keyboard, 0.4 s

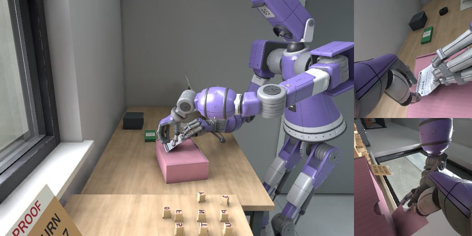R 47 435 1077, -84 40 -36, -6 -73 -68, 0, tips 11 48 122, 19 51 124, 4 54 125, -12 47 120. L -18 443 1043, -1 100 -1, 68 0 -73, 22, tips 15 -29 125, 21 -66 125, 4 -65 125, -12 -66 121. Base. Camera 569, 1 31 95, 100 -2 0

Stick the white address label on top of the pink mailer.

R> d8 f13 w2 k2 e1 l4 middle 0 1 1 L> a2 f19 w17 e1 x1
